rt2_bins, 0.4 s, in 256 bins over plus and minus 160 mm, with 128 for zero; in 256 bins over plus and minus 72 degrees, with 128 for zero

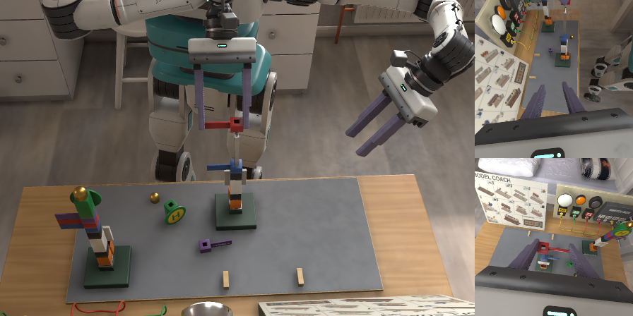R 426 156 352, 62 18 -76, 28 -96 0, 77. L 354 429 292, 28 -50 -82, -87 -50 0, 44. Base. Camera 1122 341 1148, -61 -14 -78, -23 97 1

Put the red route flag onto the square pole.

0 127 128 124 128 128 128 119 128 128 128 128 128 128 167 128 128 128
